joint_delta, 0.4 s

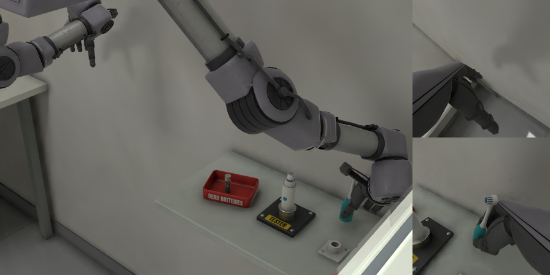R joints 10 38 47 90 -56 -52, 401 -495 51, -7 41 -91, 99 16 -1, 21, tips 14 28 124, 22 64 125, 5 65 125, -11 40 61, -27 38 56. L joints -11 -4 111 -37 -80 63, 375 346 196, 4 1 -100, -45 -89 -3, 96, tips 15 12 123, 26 -105 124, 5 -106 125, -16 -106 122, -40 -102 103. Torso joints 691. Base. Camera -555 -872 818, 66 55 -52, 64 -77 1

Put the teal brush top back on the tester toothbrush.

R425561738492360516485t505536484i498481493m500480491r500501496l500501497 L500500500500500500500 B500500500
